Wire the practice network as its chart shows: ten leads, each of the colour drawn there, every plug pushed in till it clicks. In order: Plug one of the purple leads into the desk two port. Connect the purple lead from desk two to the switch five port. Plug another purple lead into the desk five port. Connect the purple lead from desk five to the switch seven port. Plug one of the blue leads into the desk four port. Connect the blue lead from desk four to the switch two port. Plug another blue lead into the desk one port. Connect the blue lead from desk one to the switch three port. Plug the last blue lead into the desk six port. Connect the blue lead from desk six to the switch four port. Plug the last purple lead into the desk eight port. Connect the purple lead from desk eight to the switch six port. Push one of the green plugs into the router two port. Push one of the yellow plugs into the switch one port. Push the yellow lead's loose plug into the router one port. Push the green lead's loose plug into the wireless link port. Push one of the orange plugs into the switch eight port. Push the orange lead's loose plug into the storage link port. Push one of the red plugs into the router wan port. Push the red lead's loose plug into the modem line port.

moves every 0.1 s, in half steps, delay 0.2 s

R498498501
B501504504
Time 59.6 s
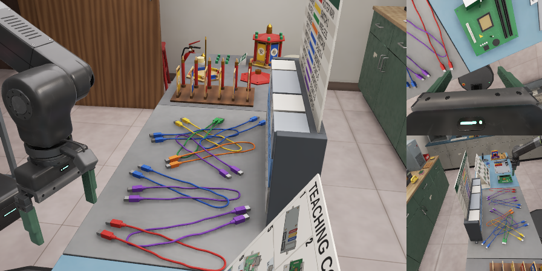C529 R441609373500600500451500413110e379497418

B502514515
R501500502 B504529529
B506542543
B508552553
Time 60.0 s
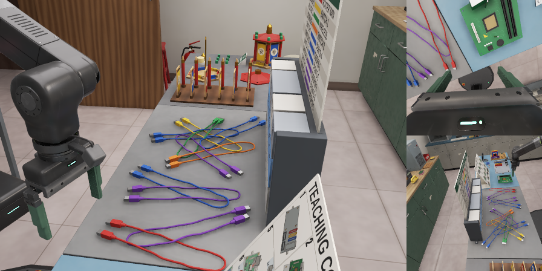C529 R444609379500600500454500411110e381497420

B508559560
B508561562
B507560561
B506555557
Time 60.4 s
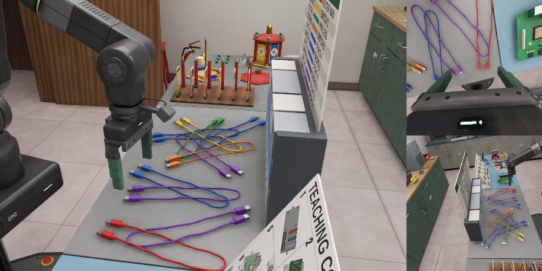C529 R469609423500600500471500404110e400497453

B506546548
B505534536
B503521522
hold
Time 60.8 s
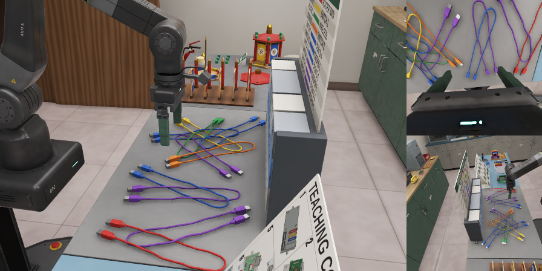C529 R481609457500600500484500401110e407497475

hold
hold
hold
hold
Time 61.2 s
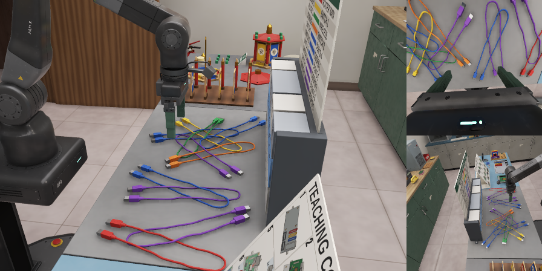C529 R482609463500600500486500401110e409497482

hold
hold
hold
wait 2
Re494508500
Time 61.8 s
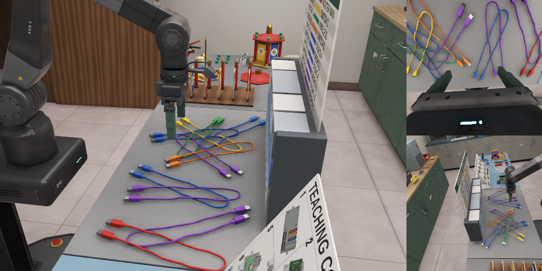C529 R482609463500600500486500401110e409497482

R498498499e489514501
Re485518500
R498496499e485520500
Re485524500
Re483526502
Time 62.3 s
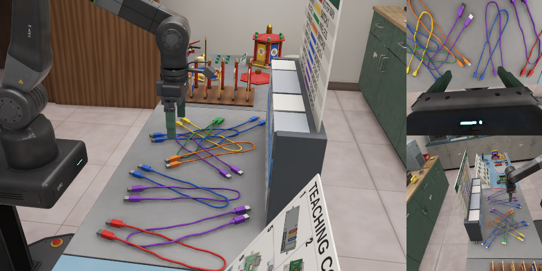C529 R482609463500600500486500401110e407500482

Re481530501
Re481534501
Re481536501
Re481536501
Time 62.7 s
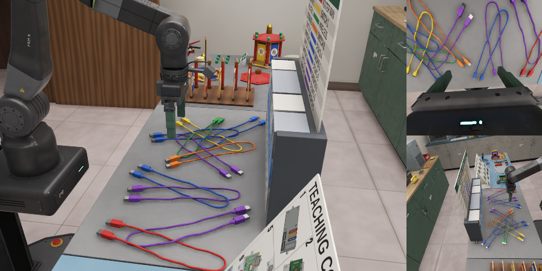C529 R482609463500600500486500401110e404505482

Re483536502
Re484536500
Re485538500
Re485538500
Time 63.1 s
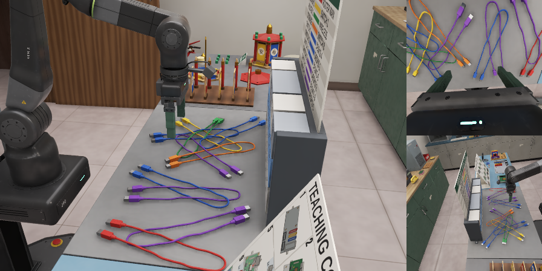C529 R482609463500600500486500401110e399515482

Re487538501
Re487538501
Re487540501
Re489540501
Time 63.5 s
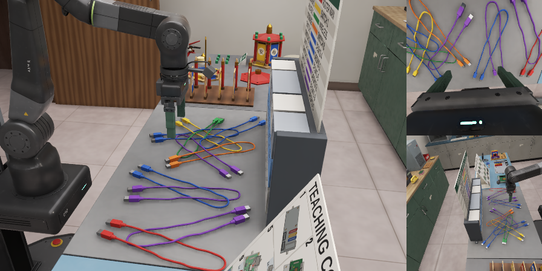C529 R482609463500600500486500401110e397521483

Re492540500
Re492540500
Re494534500
R498500501e496526501
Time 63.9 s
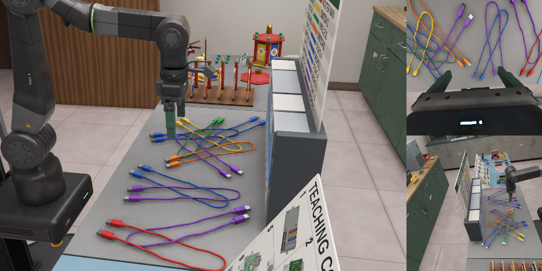C529 R482609463500600500486500401110e394530483

Re498520501
hold
R500502500e500512500
hold
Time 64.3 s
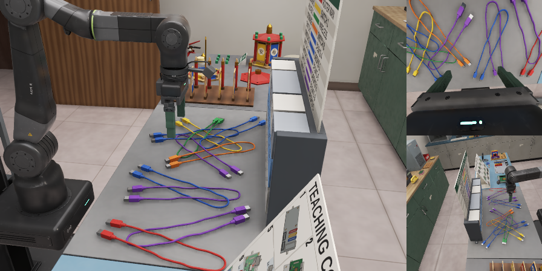C529 R482609463500600500486500401110e393536483

hold
R498498499
hold
hold
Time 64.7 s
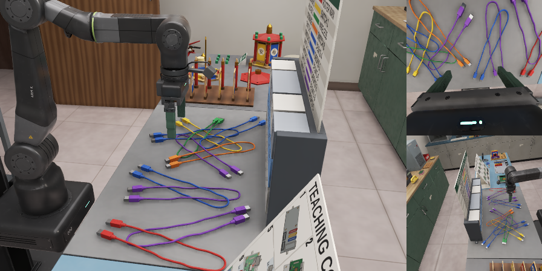C529 R482609463500600500486500401110e393537483

R503504495494504492493
R509510488488510484474
R516514479481518470500
R524514473476520457460
R528506478475518446461
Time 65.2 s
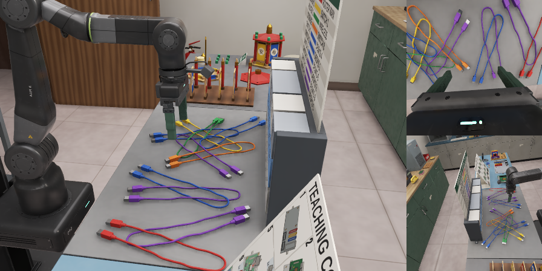C529 R484611461508600494481495402109e391537483

R531498492479512439461
R527492513486502436500
R521486530493494440490
R513486538500490454500
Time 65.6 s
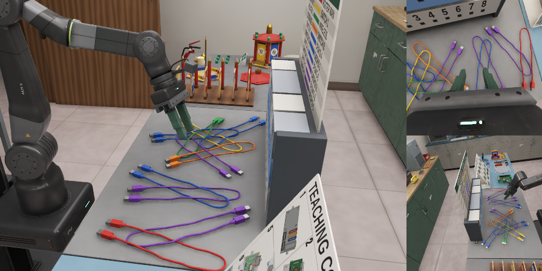C529 R490612458544587476467490406039e379535484

R505492535504490470500
R503496519504494485500
R500498506
hold
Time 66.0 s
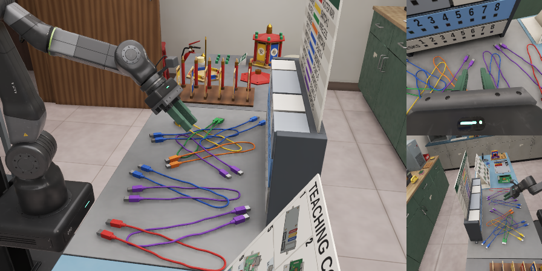C529 R493610465568570479471499404030e368535483

hold
R512510501500502500500
R529522501501506502500
R551540503504520509500
R569550506506536516497
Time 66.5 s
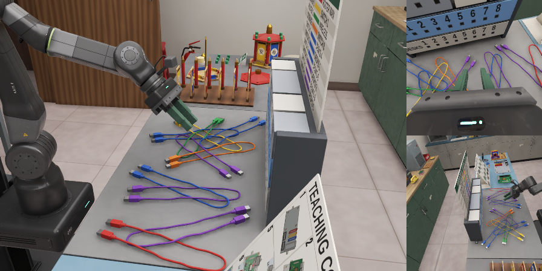C529 R493610465569570479471500404030e369535483

R580560509508546519500
R581562507509548519500
R575564505512546516500
R563564504513540514500
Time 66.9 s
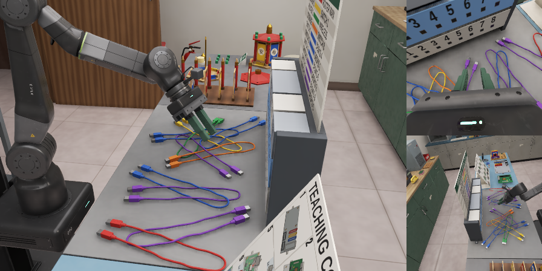C529 R507620467555577468450500414030e392537486

R538554504508526508500
R516540502503510503500
R502518501
R499506498
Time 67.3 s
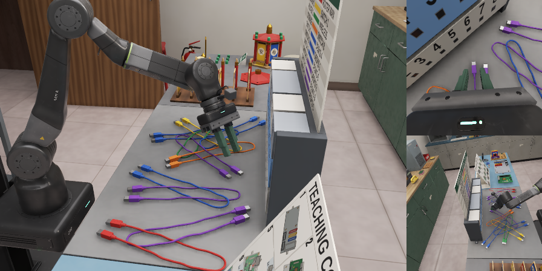C529 R521634468536585461427499431027e416545491

hold
hold
hold
hold
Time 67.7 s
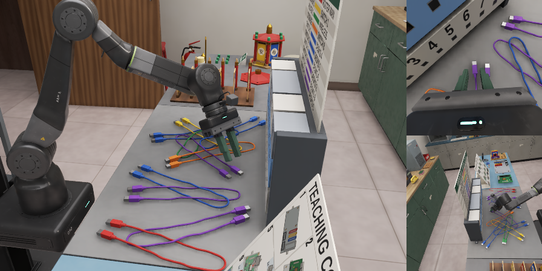C529 R521637468536585461427500432027e418546491

hold
R496496499
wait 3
R501510496499500498500
R506520493497500497500
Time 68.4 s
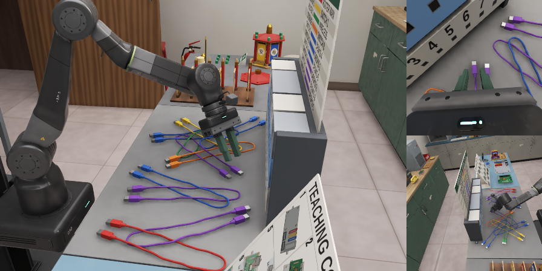C529 R521636468536585461427500432027e418546491

R506530491497500497500
R504534491497498495500
R502528494
R501516498499500498473
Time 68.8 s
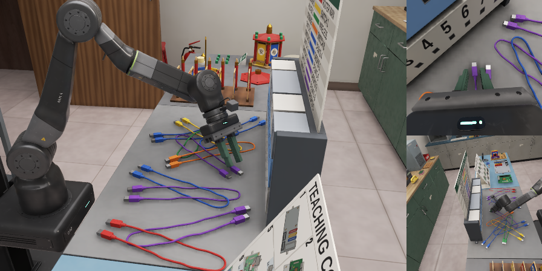C529 R522641466538583460427500431027e420547491

R500506500
R498502499500500500500
hold
hold
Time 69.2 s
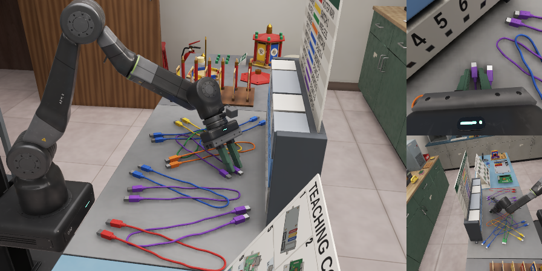C529 R523645466539583459427500431013e422548491

hold
R498496499
R498484499
R499468504500498500500
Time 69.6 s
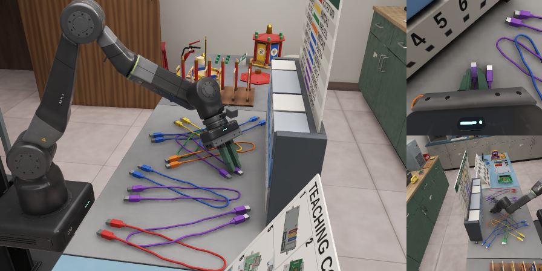C529 R523645466539583459427500431013e422548491

R505452522498486499500
R510442540499472498500
R515446560499456496500
R521458576497444495500
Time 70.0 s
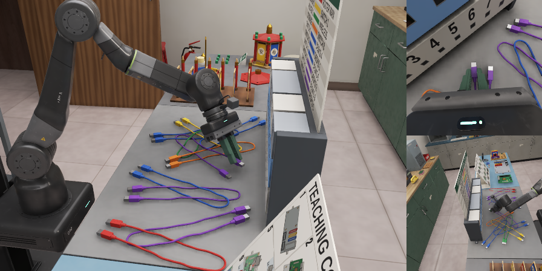C529 R524636470543582463435500424013e418545491

R528470584497440495500
R532478583498442493500
R536492569500452494500
R539504549501468498500
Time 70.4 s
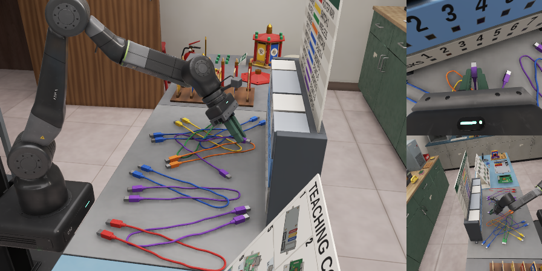C529 R529629485556580480467500406013e413544492

R535512526500484500500
R525514507
R513510499
hold
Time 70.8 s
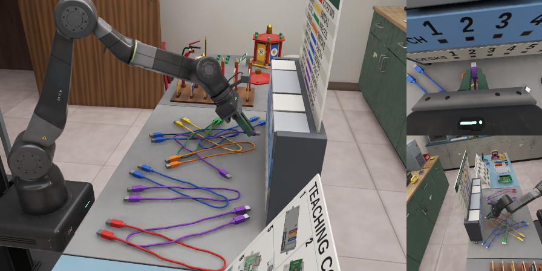C529 R537631494561579491486500401013e417545494

hold
hold
R499498498
R503498497
R507498496
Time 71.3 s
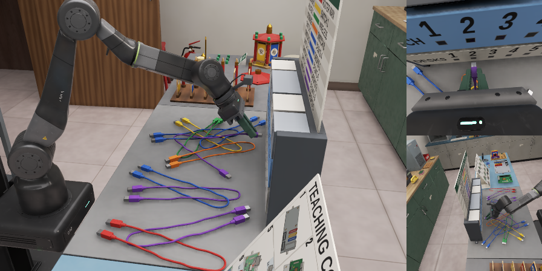C529 R538632494561579491486500401013e419546495

R509500496
R509500498
R509498498
R509496496
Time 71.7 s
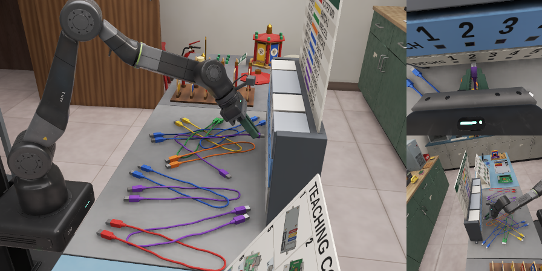C529 R540632493561579491486500401013e421547495

R509498496
R509498496
R511498497
R511498497
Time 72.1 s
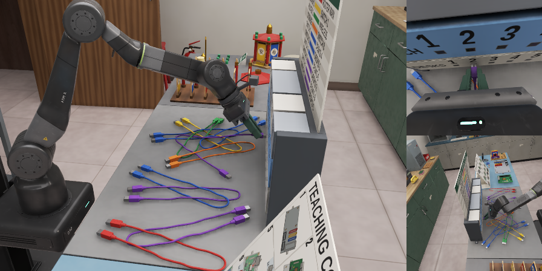C529 R542632493561579491486500401013e422548495

R511500497
R513500497
R516500496
R516500496
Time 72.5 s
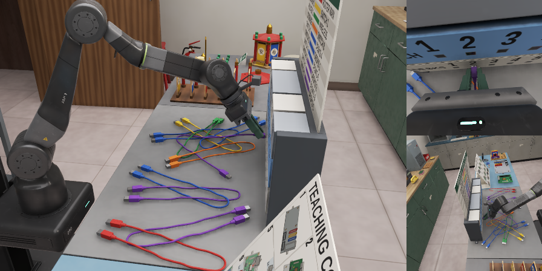C529 R543632493560579491486500401013e424549495

R514500495
R511500497
R507500498
R501500498
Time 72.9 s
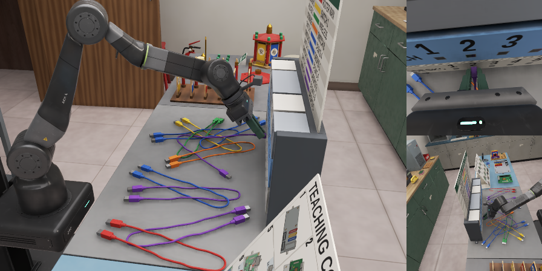C529 R544632493560580492486500401013e424549495

R496498499
R494498498
R494498498
hold
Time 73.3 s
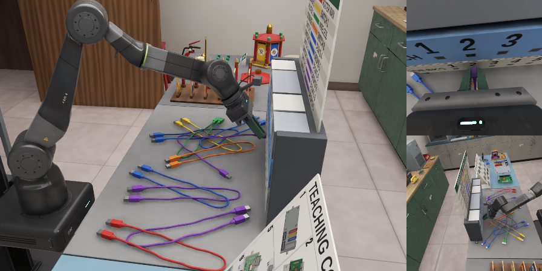C529 R544632493561579492486500401013e424549495

R494498498
hold
R494498498500500500514
hold
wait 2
